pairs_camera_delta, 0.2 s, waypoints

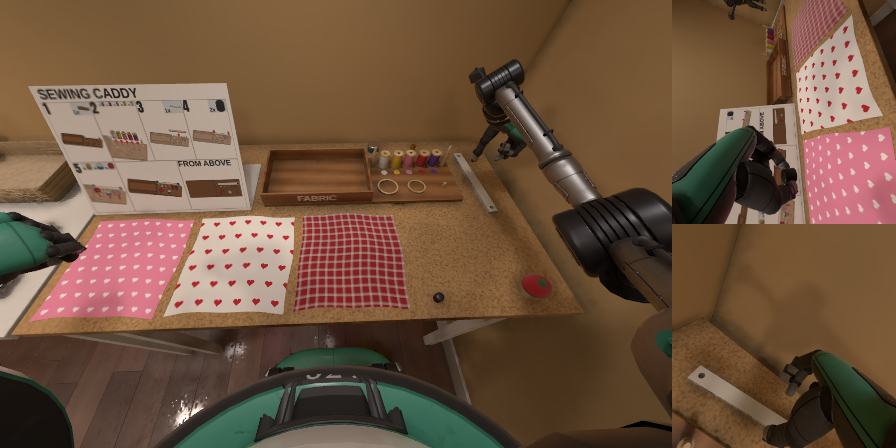R 422 -186 614, 0 57 82, 100 -8 6, 53, tips 15 8 125, 22 87 127, 5 65 119, -10 40 66, -21 39 59. L -444 51 366, -35 10 93, -79 50 -35, 6, tips 16 -32 124, 15 -62 125, 7 -45 65, -10 -42 58, -22 -41 53. Base. Camera 1295, 0 -57 -82

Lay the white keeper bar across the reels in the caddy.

R: position x=+0 y=+0 z=+0 grip=+17 thumb thumb_x=+0 thumb_y=-21 thumb_z=-2 index index_x=-6 index_y=+19 index_z=-3 middle middle_x=+1 middle_y=-21 middle_z=-43 ring ring_x=+0 ring_y=+0 ring_z=+0 little little_x=+0 little_y=+0 little_z=+0 | L: position x=+0 y=+0 z=+0 grip=-6 thumb thumb_x=+1 thumb_y=-6 thumb_z=-2 index index_x=+0 index_y=+6 index_z=-2 middle middle_x=+0 middle_y=+0 middle_z=+0 little little_x=+0 little_y=+0 little_z=+0 | base forward=+0 left=+0 turn_left=+0.0
